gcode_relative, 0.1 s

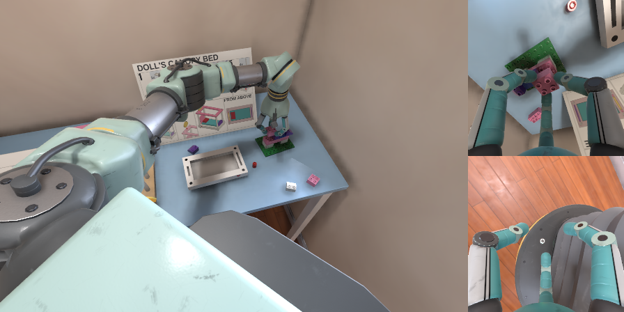R -93 -237 426, -54 12 -84, 23 97 -1, 60, tips 0 -38 147, 33 19 147, -33 19 147. L 609 234 878, 1 0 -100, -82 58 -1, 32, tips 0 23 145, 22 -12 146, -22 -11 146. Base. Head 34 54. Camera 85 41 1459, 49 33 -81, 56 -83 0

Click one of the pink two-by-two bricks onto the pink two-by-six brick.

T1 G91 G1 X0.0 Y0.0 Z0.0 A0.0 B0.0 C0.0 S60.2
T2 G91 G1 X-0.2 Y0.4 Z-4.6 A0.0 B0.0 C0.0 S16.8
